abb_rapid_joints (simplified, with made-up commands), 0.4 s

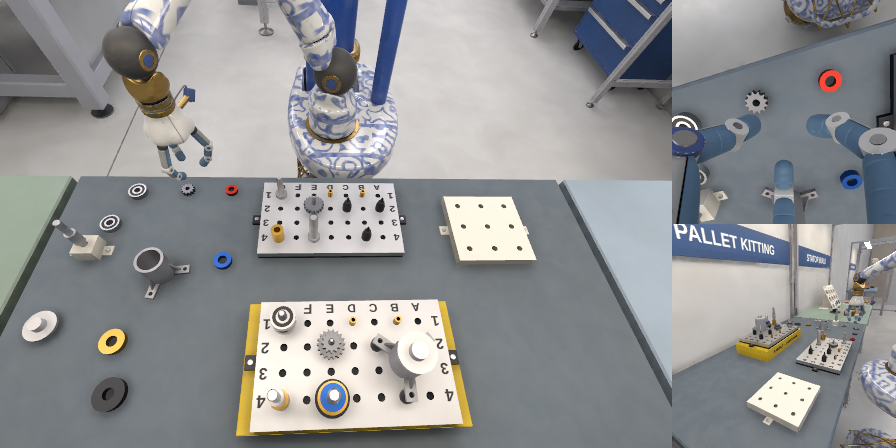R joints -79 -27 -117 104 -26 67 -73, 317 -334 974, -1 1 -100, 72 69 0, 45, tips 0 -30 146, 26 15 146, -26 15 147. Torso joints 476. Base. Camera 820 -50 1525, -53 6 -85, 3 100 5
MoveAbsJ [-78.6,-27.4,-116.6,103.7,-26.4,66.6,-73.0], v10, fine, tool0;
g_MoveTo 44.7;
Set_thumb [0.0,-30.4,146.4];
Set_index [26.0,15.0,146.4];
Set_middle [-26.5,15.3,146.7];
Set_torso [476.5];
Set_base [0.0,0.0,0.0];

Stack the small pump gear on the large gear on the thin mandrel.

MoveAbsJ [-81.5,-35.7,-122.2,104.0,-35.3,60.6,-71.2], v200, fine, tool0;
g_MoveTo 45.3;
Set_thumb [0.0,-30.2,147.0];
Set_index [26.9,15.7,147.0];
Set_middle [-26.8,15.5,146.8];
